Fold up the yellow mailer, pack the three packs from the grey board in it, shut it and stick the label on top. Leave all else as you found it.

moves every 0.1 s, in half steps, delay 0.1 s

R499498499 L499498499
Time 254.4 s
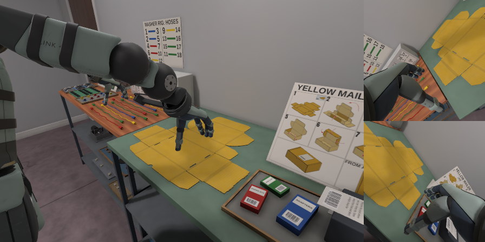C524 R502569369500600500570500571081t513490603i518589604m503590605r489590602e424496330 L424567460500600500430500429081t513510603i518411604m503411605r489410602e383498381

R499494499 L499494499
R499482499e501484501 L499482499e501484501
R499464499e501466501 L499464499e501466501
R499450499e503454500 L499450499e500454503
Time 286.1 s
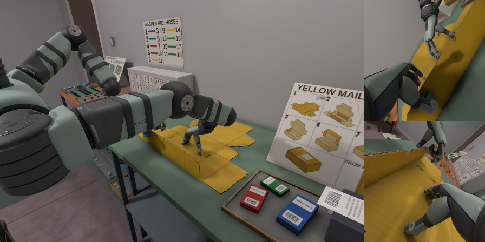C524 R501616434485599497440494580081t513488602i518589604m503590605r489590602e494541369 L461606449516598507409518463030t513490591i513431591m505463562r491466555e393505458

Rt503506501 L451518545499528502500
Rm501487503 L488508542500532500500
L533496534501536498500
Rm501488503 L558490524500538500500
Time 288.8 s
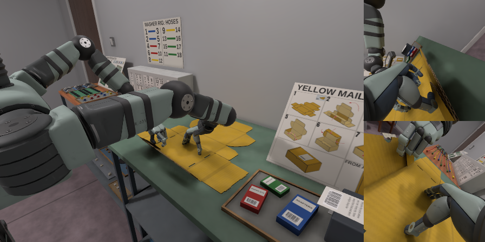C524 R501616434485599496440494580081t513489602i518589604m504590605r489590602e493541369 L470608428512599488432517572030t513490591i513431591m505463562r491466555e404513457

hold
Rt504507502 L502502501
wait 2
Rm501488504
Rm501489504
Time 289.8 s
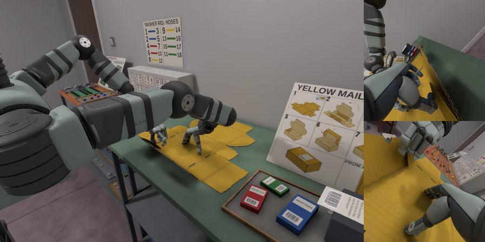C524 R501615434485599497440494580081t513489602i518589604m504590606r489590602e494541369 L470604431512598487432517571031t513490591i513431591m505463562r491466555e402511457

Rm501488502 L482418560500490500500
L477434561501490498500
L492468570503492495500t499500500
L516498582507494492500t499500500
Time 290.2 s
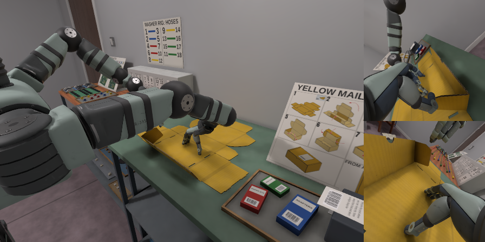C524 R501616434485599497440494580081t513489602i518589604m503590605r489590602e494541369 L467591442514598489428518567031t513491591i513431591m505463562r491466555e392505458

L536514590508494491500
L551516594506494490500
L556520597506494490500
L552526595508496491500
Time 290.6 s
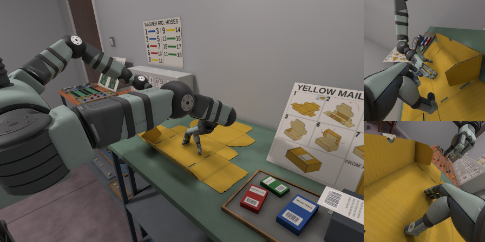C524 R501616434485599497440494580081t513489602i518589604m503590605r489590602e494541369 L475593461521598494426520565031t513490591i513431591m505463562r491466555e393511461

L544536593509498489500
L535550589509500489500
L527566579511502490500
Rm501489503 L517576560511504490500
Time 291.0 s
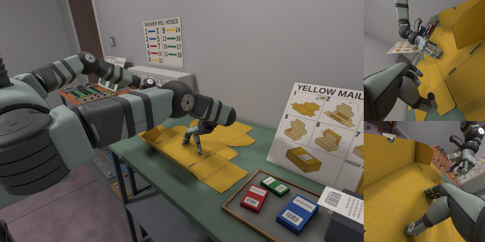C524 R501616434485599496440494580081t513489602i518589604m504590605r489590602e494541369 L484601480528596500427521565031t513490591i513431591m505463562r491466555e400528464

L506576532
Rt503507502 L498562511
L500532500501500498500
L500510500
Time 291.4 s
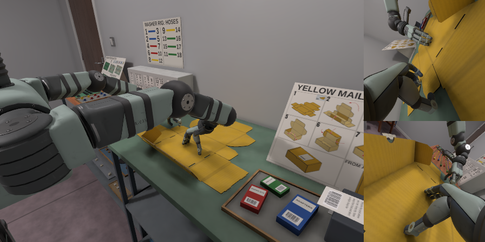C524 R501616434485599497440494580081t513488602i518589604m504589605r489590602e494541369 L485615486531595503429521567031t513490591i513431591m505463562r491466555e404547463

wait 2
Rt503506501
Rm501490503
L501500498
hold
L500500500
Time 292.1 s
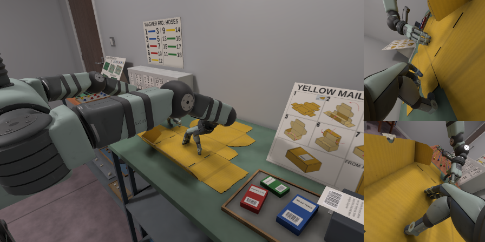C524 R501616434485599496440494580081t513489602i518589604m503590605r489590602e494541369 L485616486532595503429521568031t513490591i513431591m505463562r491466555e404548463

hold
hold
Rt504506501
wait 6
Rm500489502
hold
hold
hold
L501504498
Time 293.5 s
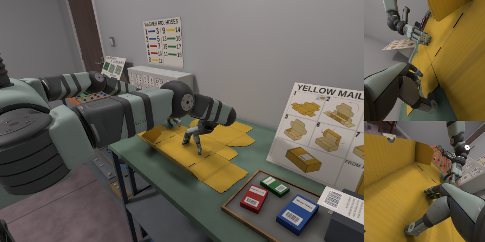C524 R501616434485599496440494580081t513489602i518589604m503590605r489590602e493541369 L485615486532595503429521568031t513490591i513431591m505463562r491466555e404548463

L501508498
L500512500
Rm501490503 L500514500
Rt504507502 L500512500
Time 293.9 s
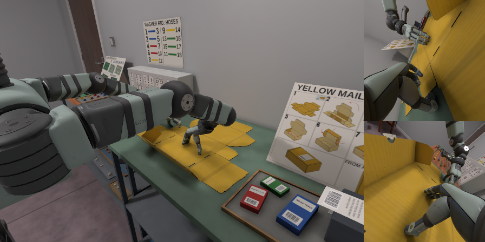C524 R501616434485599496440494580081t513489602i518589604m503590605r489590602e493541369 L485617486532595503429521568030t513490591i513431591m505463562r491466555e404549463

L500500500
L501500498
hold
hold
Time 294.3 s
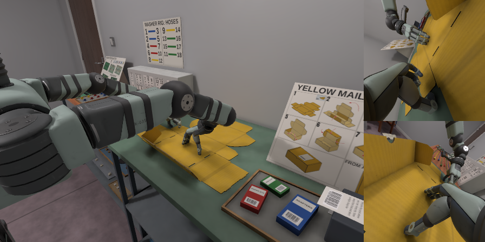C524 R501616434485599496440494580081t513488602i518589604m503589605r489590602e493541369 L485617486531595503429521568030t512490591i513431591m505463562r491466555e404549463

hold
Rm501490504 Lt501500500
Rt504506501
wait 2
L505502496
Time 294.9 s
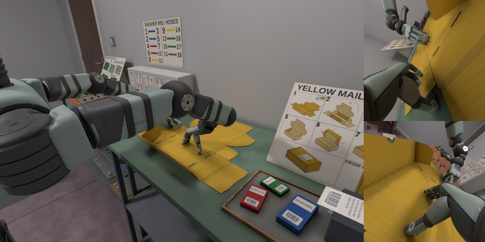C524 R501615434485599497440494580081t513489602i518589604m503590606r489590602e494541369 L485617485532595503429521568031t513490591i513431591m505463562r491466555e404549463

L508502491
L509502489
Rm501489502 L509502489
L507502492t499500500
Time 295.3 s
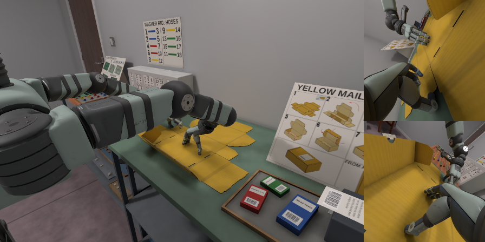C524 R501615434485599497440494580081t513489602i518589604m503590606r489590602e494541369 L486617484531595504429521567031t513491591i513431591m505463562r491466555e405548463

L508502491
L509502489
Rm501490503 L509504489t500498500
hold
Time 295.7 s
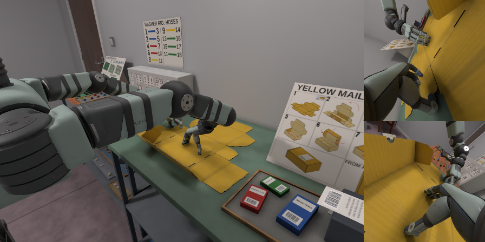C524 R501616434485599497440494580081t513488602i518589604m503589605r489590602e494541369 L486617484531595504429521567033t513492591i513431591m505463562r491466555e405548463

L508504491t500496499
hold
Rt504507502m501491503 Lt500496499
Lt500496499
hold
Lt500495499
Rm502492503
Rt504507501
L511504486
L514502485t500495498
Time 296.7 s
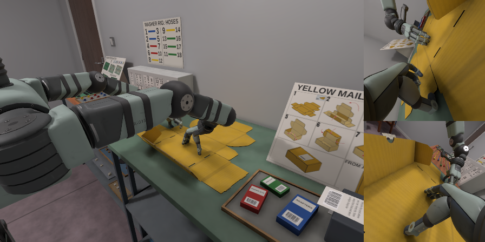C524 R501616434485599497440494580081t513488602i518589604m503589605r489590602e494541368 L486617484531595504429520567031t513491591i513431591m505463562r491466555e405547463

Rm501492503 L514500485496502495500
L512498484491502492500
L511496486487502490500
L511494486487502490500
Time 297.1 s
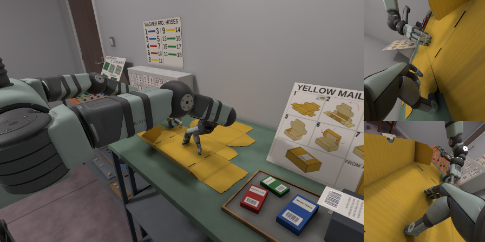C524 R501616434485599497440494580081t513488602i518589604m504589605r489590602e494541368 L486616484534594500430526566031t513491592i513431591m505463562r491466555e404550463

Rm501493503 L511492486489502491500t500494497
L511490486489502491500
Rt503507502 L514490485489500491500
L514488485491500492500
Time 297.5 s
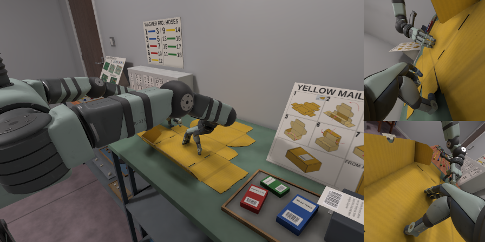C524 R501616434485599497440494580081t514489602i518589604m504589605r489590602e494541368 L486615484539592494431534564031t512491591i513431591m505463562r491466555e403554463

L512486484494502494500t500494497
L512484484
Rt501508502 L516480482t501495497
Rt501509502m500494503 L518476478
